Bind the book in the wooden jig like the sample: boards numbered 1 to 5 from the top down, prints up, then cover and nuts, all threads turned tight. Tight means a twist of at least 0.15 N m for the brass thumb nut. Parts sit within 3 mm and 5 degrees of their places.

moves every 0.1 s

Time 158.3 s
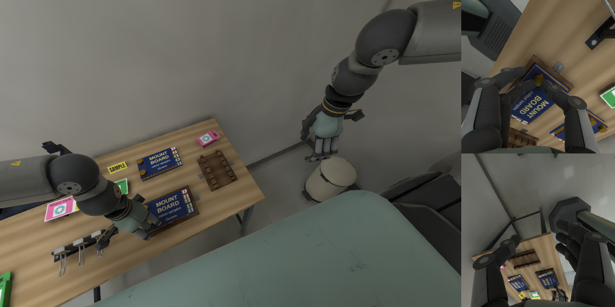C555 R562610332500600500518500402059t500461645i523538646m500538646r477538646e620512295 L429650286500600500409500541007t500513645i523471647m500488647r477471646e367550262 E478555

L501500500500443499500
L501499500500443499500
Re499499500 L501499500500443500500e500502501
L500500500500443500500
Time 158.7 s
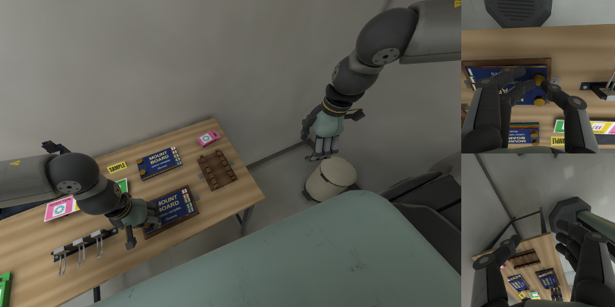C555 R562609332500600500518500402059t500461645i523538646m500538646r477538646e620511294 L429650287501600500410501456007t500513645i523471647m500488647r477471646e367550262 E478555

Re499500501 L500500500500443500500e502493503
L500500500500443500500e502489504
Re500502502 L500499500500444500500
L499500499500452500500
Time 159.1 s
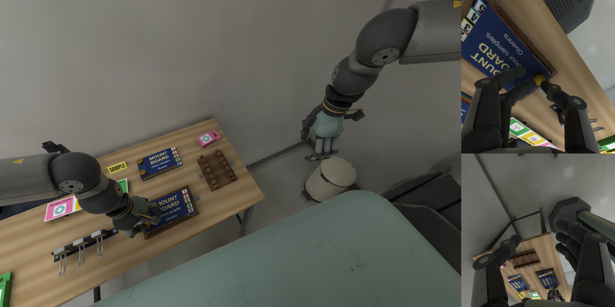C555 R562609332500600500518500402059t500461645i523538646m500538646r477538646e620512294 L429650287500600500474500403007t500513645i523471647m500488647r477471646e368548264 E478555

L499501499500463500500
L500506500500479499500
L500513499500495500500e500506501
L500511499501513500500e502503504
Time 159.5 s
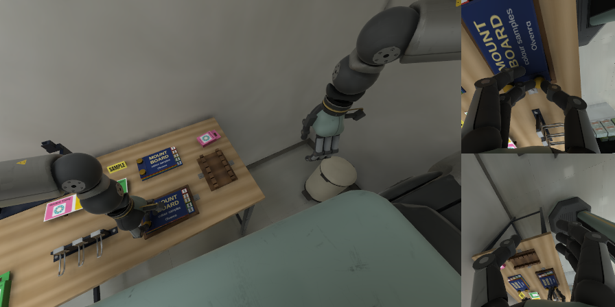C555 R562609332500600500518500402059t500461645i523538646m500538646r477538646e620511295 L429652287501600500509500400007t500513645i523471647m500488647r477471646e368551263 E478555

L500507498501530500500
L500507498500544500500t500499501
L500507498500553500500
L499507497500557500500t500499502e503499504
